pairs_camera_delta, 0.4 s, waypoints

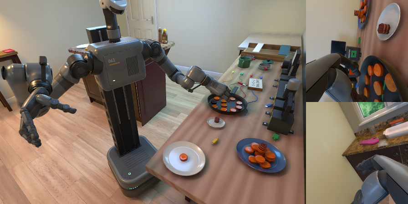R -279 60 466, 82 56 -11, -48 57 -66, 96, tips 17 -13 122, 29 106 123, 6 107 125, -18 107 121. L 400 -25 921, 68 42 60, -50 -33 80, 29, tips 16 -15 124, 26 -77 125, 6 -44 74, -13 -40 67. Camera 576, -7 -84 -54

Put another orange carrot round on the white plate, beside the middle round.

R: position x=+0 y=+0 z=+0 | L: position x=+10 y=+6 z=+17 rotation rx=+0.3 ry=-1.1 rz=-1.0 grip=+1 thumb thumb_x=+0 thumb_y=+0 thumb_z=+0 index index_x=-1 index_y=+0 index_z=+0 middle middle_x=+0 middle_y=+0 middle_z=+0 ring ring_x=+0 ring_y=+0 ring_z=+0
